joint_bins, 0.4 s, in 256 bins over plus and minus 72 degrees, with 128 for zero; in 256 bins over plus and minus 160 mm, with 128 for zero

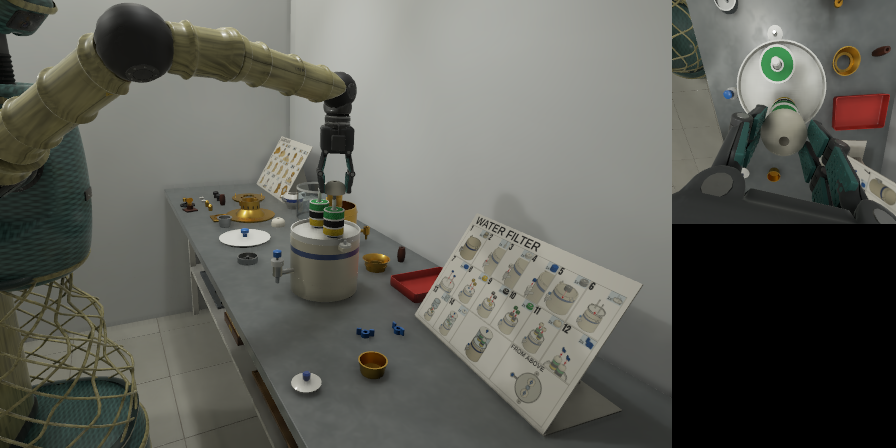R joints 127 36 51 85 -59 -80 -45, 837 -248 311, 0 0 -100, 99 -16 0, 54. Torso joints 549. Base. Camera 552 -1304 557, 25 92 -31, 97 -25 4

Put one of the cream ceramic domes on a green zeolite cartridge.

125 129 127 130 125 132 129 100 129 128 128 128
